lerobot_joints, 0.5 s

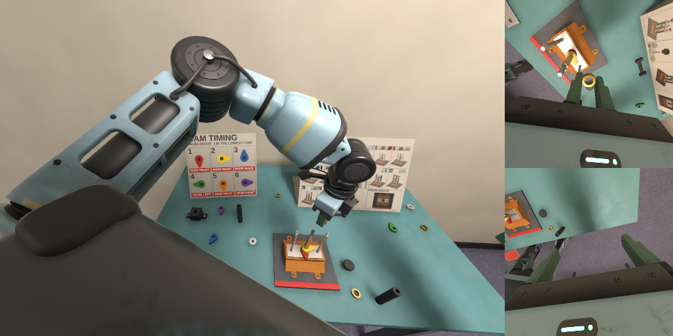R joints 128 57 -109 99 -74 93 15, 446 -343 316, 1 1 -100, 42 -91 -1, 109. L joints 122 3 -122 91 116 -61 -35, 423 -16 181, 1 -1 -100, 95 -33 1, 22. Torso joints 514. Base. Camera 91 39 598, 68 35 -65, 46 -89 0
{"right_j1.pos": 127.6, "right_j2.pos": 57.4, "right_j3.pos": -109.3, "right_j4.pos": 98.7, "right_j5.pos": -73.6, "right_j6.pos": 92.7, "right_j7.pos": 14.6, "right_grip.pos": 99, "left_j1.pos": 121.9, "left_j2.pos": 2.9, "left_j3.pos": -122.5, "left_j4.pos": 90.7, "left_j5.pos": 116.1, "left_j6.pos": -60.8, "left_j7.pos": -34.8, "left_grip.pos": 20, "t1.pos": 514.3, "forward.pos": 0.0, "left.pos": 0.0, "turn_left.pos": 0.0}

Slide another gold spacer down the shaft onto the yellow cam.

{"right_j1.pos": 127.7, "right_j2.pos": 57.5, "right_j3.pos": -109.2, "right_j4.pos": 98.8, "right_j5.pos": -73.6, "right_j6.pos": 92.7, "right_j7.pos": 14.7, "right_grip.pos": 99, "left_j1.pos": 129.2, "left_j2.pos": 2.2, "left_j3.pos": -123.3, "left_j4.pos": 100.2, "left_j5.pos": 119.8, "left_j6.pos": -57.3, "left_j7.pos": -7.7, "left_grip.pos": 16, "t1.pos": 514.1, "forward.pos": -0.1, "left.pos": -0.2, "turn_left.pos": 0.0}
